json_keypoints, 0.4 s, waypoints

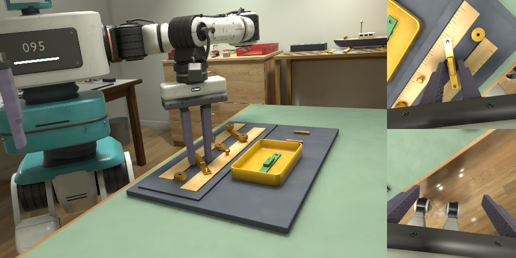R 484 -67 170, 0 0 -100, 0 -100 0, 128. L 383 312 39, 0 0 -100, -5 -100 0, 26. Base. Camera 1011 135 307, -92 25 -30, 29 95 -10
{"right": {"points": [484.2, -66.7, 289.7, 484.1, 7.3, 169.8, 484.1, -140.7, 169.7]}, "left": {"points": [383.4, 312.1, 159.0, 382.1, 289.2, 39.0, 384.5, 335.2, 39.1]}, "base": [0.0, 0.0, 0.000]}

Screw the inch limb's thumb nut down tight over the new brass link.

{"left": {"points": [393.2, 301.4, 184.2, 400.3, 275.2, 64.2, 386.2, 327.4, 64.2]}, "base": [-0.1, 0.0, 0.000]}
